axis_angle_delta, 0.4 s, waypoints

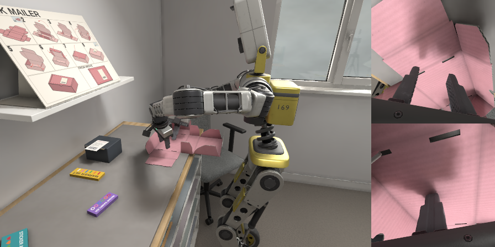R 429 -20 30, 16 41 -90, -99 7 -15, 0. L 434 134 72, 1 -38 -92, 75 -61 26, 45. Base. Camera 136 1031 543, 20 -91 -37, -98 -22 1

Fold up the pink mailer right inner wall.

right position: -0.2 0.2 -1.2; rotation: -0.31 0.88 0.36 1.2
left position: 0.1 8.7 -2.0; rotation: 0.29 -0.22 -0.93 40.3
base: 0.0 0.0 0.0
